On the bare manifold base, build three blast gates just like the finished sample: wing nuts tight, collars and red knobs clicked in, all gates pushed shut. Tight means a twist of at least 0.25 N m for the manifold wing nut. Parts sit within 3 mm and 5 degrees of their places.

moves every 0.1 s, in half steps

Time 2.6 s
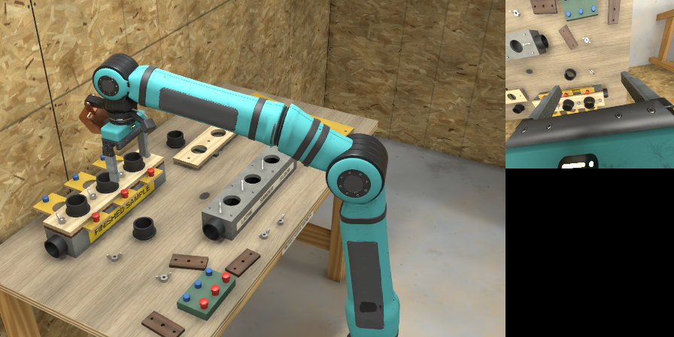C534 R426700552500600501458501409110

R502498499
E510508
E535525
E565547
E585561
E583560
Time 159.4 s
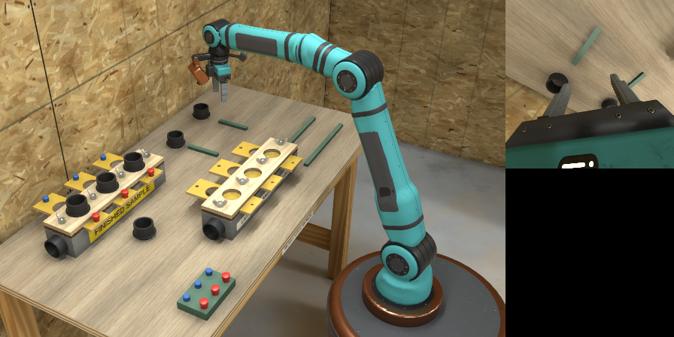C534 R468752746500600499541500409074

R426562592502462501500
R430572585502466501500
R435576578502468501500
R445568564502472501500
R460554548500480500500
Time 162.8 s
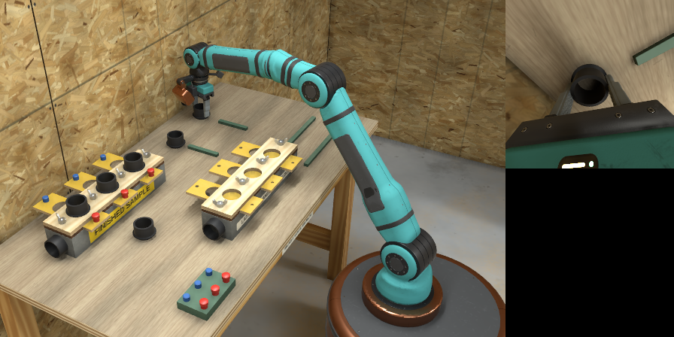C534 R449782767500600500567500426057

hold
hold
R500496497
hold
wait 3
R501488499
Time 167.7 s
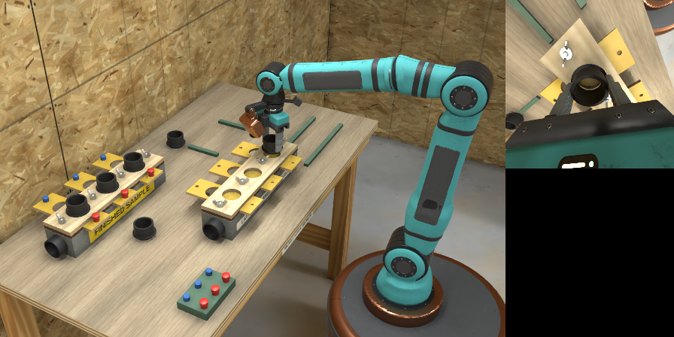C534 R514756665500600499558500419057

R500522500
R501522498
R501524498
R503530500
R503536500
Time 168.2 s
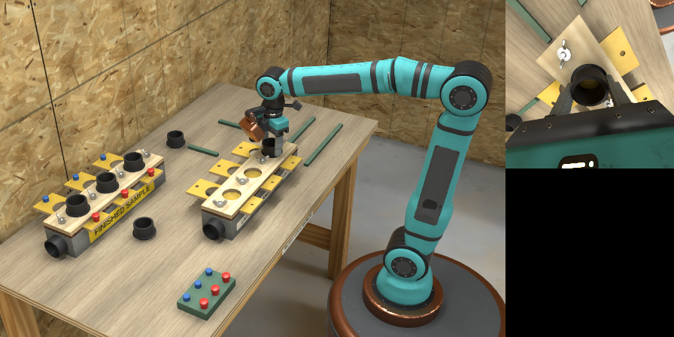C534 R513760665499600501558501419058

R504532501
hold
R503512502
R503502502500500500500
R503494502
R503490502
R503488502
hold
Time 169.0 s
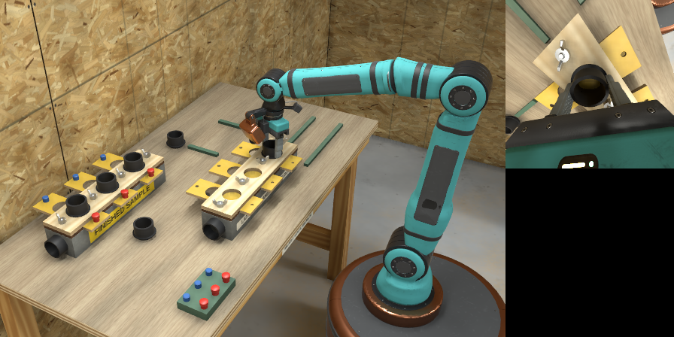C534 R513761665499600500559500419057

hold
R503488502500500500510
hold
hold
hold
R501498498
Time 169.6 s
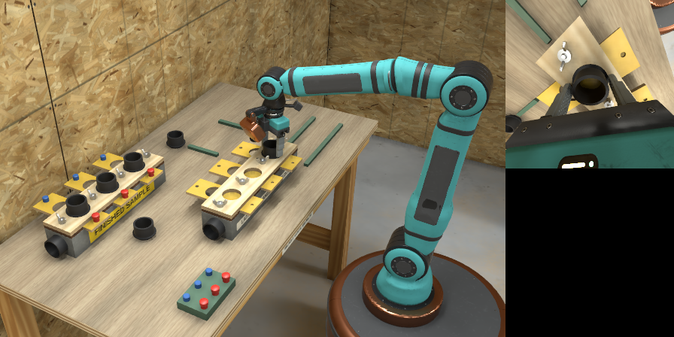C534 R514760665499600500558500419067

R501488498
R501474498
R500452500
R496438502
R481436513500502500500
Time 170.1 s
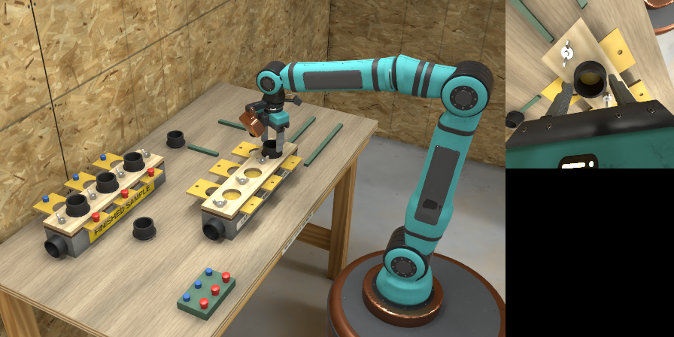C534 R513754665499600500559500419067

R461448524
R433468543500506500500
R409484556500508500507
R391494568500508500500
R383498573500508500500
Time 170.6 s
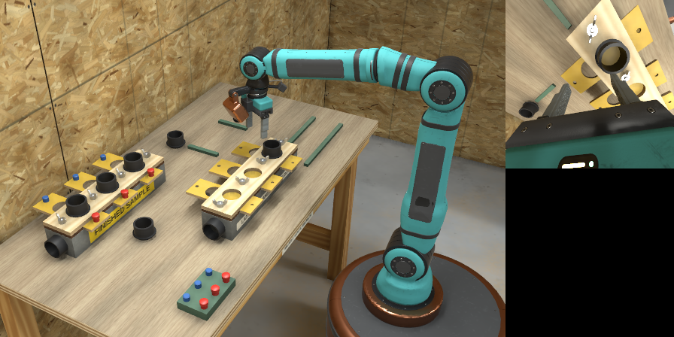C534 R499747674499600499555500417074

R380498574500508500500
R380498575502508501500
R379498576502510501500
R381498575502508501500
R380504573500508500500
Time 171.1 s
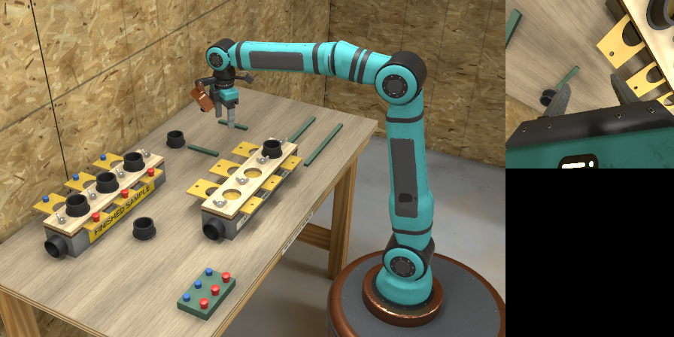C534 R473747690500600500550500413074

R382512573500508500500
R385530571500508500500
R390546568502508501500
R396566565502508501500
R401578562502508501500
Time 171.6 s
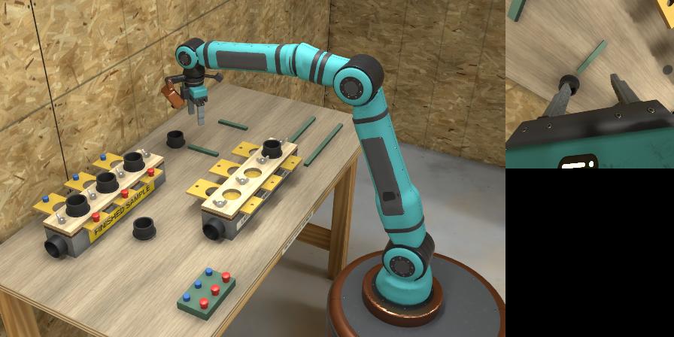C534 R449754705500600500545500410074

R407584557502508501500
R415582552
R432566541502504501500
R454546529500504500500
R476524515
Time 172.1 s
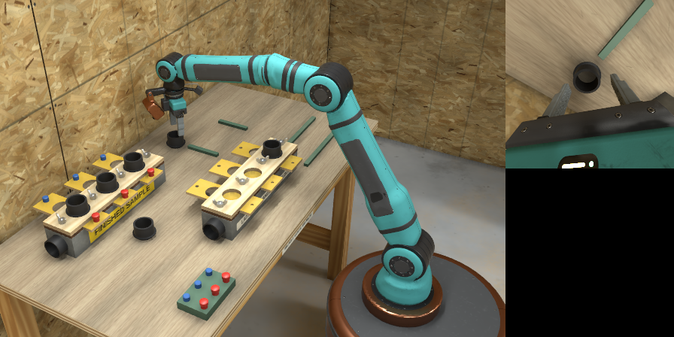C534 R432770716501600500541500409074

R490508507
hold
hold
hold
R501512498
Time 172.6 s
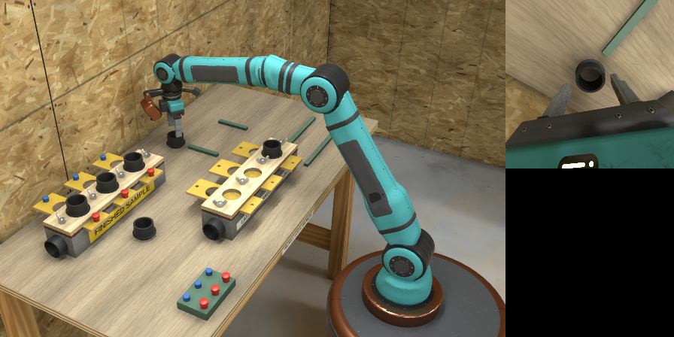C534 R430771717500600500540500408074

R500526496
R500538496
R501540498
R503538499
R503530499
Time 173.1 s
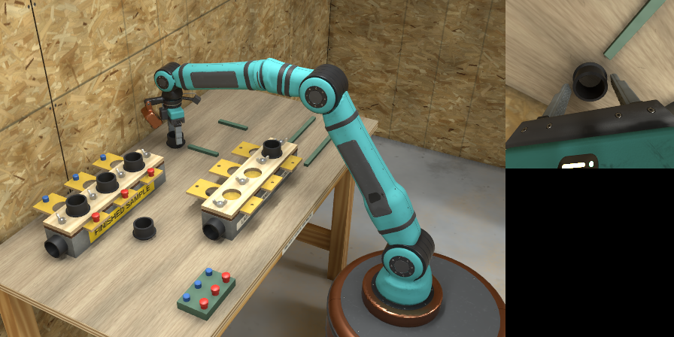C534 R430779716500600500540500408074

R501520498
R501512498
hold
hold
hold
R503496499500500500460
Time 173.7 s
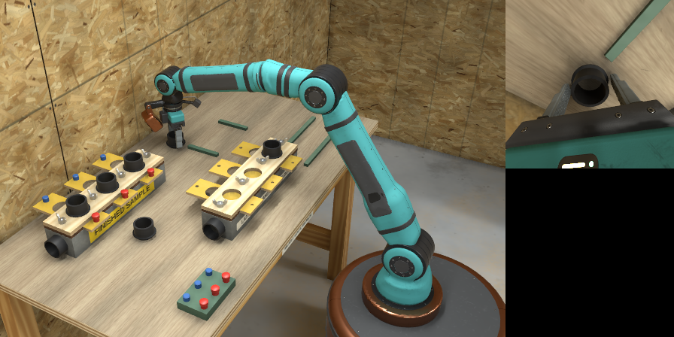C534 R430782716500600500540500408074

R503496499500500500460
R503496499500500500460
R500498500500500500490
R500498500499500502490
R500498500499500502490
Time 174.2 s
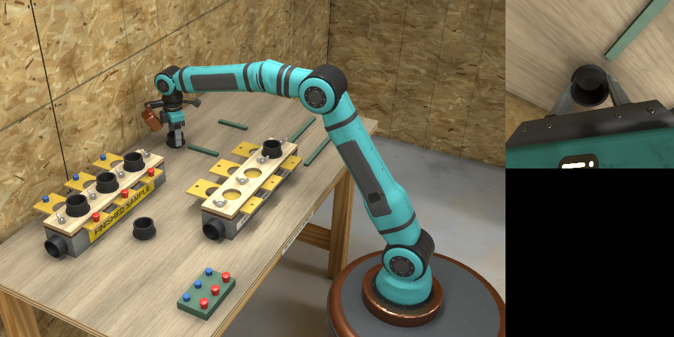C534 R430782716500600500540500408057

hold
hold
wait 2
R504488495
R509474489
R522450475
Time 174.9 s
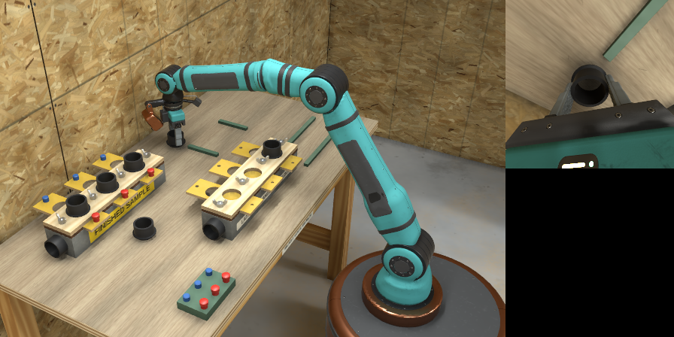C534 R431780715500600499540499408057

R537428459
R551410442
R562404429
R566404422
R569404421
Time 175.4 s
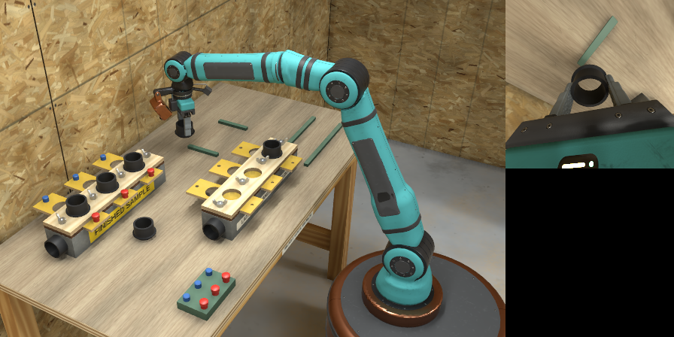C534 R442762702499600500540500408057

R573410418
R576416415
R579432408
R585446404
R588468399
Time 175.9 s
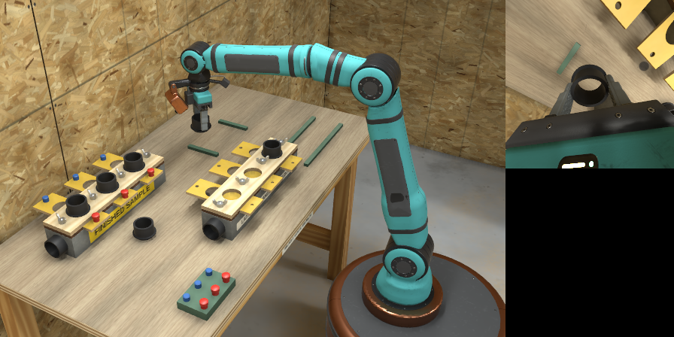C534 R458747684499600500540500408057

R591482396
R591492396
R594496395
R594498395
R594498395
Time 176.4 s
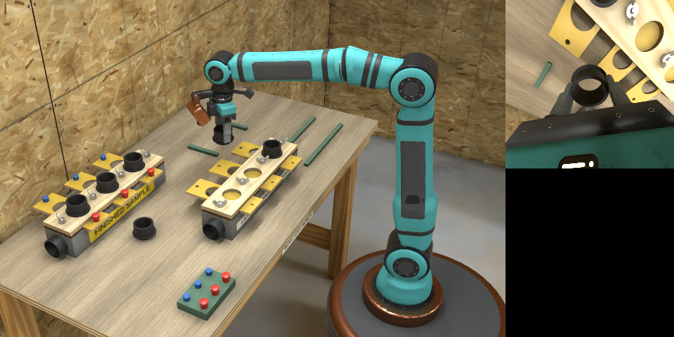C534 R477746662499600500540500408057

R593502396
R590510397
R585528404
R576542415
R558546436
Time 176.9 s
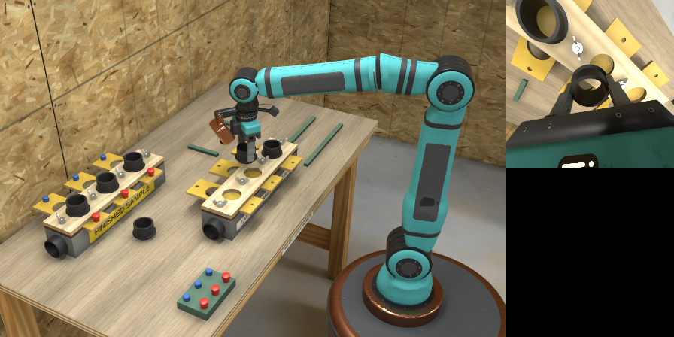C534 R495751642499600500540500408057

R539538456
R521522476
hold
hold
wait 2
R503504499
